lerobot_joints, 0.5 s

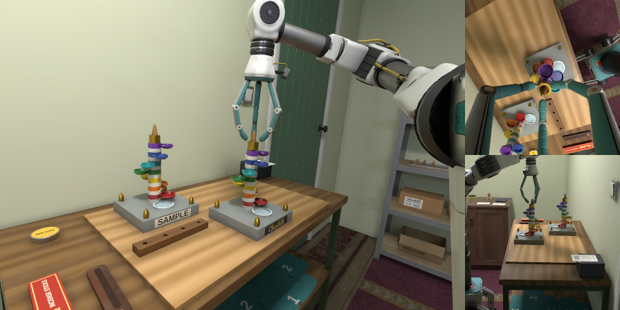R joints 143 60 -113 107 -69 100 104, 467 -267 248, 5 -5 -100, -50 86 -7, 34, tips 0 -23 200, 21 12 199, -21 12 200. Torso joints 238. Base. Camera 152 290 310, 55 -81 -18, -82 -57 7
{"j1.pos": 143.3, "j2.pos": 59.5, "j3.pos": -112.8, "j4.pos": 106.8, "j5.pos": -69.0, "j6.pos": 100.1, "j7.pos": 104.0, "grip.pos": 20, "thumb_x.pos": 0.0, "thumb_y.pos": -23.0, "thumb_z.pos": 199.9, "index_x.pos": 20.9, "index_y.pos": 11.8, "index_z.pos": 199.3, "middle_x.pos": -20.6, "middle_y.pos": 12.1, "middle_z.pos": 199.5, "t1.pos": 237.5, "forward.pos": 0.0, "left.pos": 0.0, "turn_left.pos": 0.0}

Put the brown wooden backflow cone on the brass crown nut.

{"j1.pos": 148.8, "j2.pos": 61.5, "j3.pos": -111.9, "j4.pos": 98.7, "j5.pos": -68.1, "j6.pos": 108.9, "j7.pos": 95.5, "grip.pos": 19, "thumb_x.pos": 0.0, "thumb_y.pos": -23.1, "thumb_z.pos": 199.9, "index_x.pos": 20.8, "index_y.pos": 11.6, "index_z.pos": 199.4, "middle_x.pos": -21.0, "middle_y.pos": 12.1, "middle_z.pos": 199.5, "t1.pos": 237.2, "forward.pos": 0.1, "left.pos": -0.1, "turn_left.pos": 0.0}
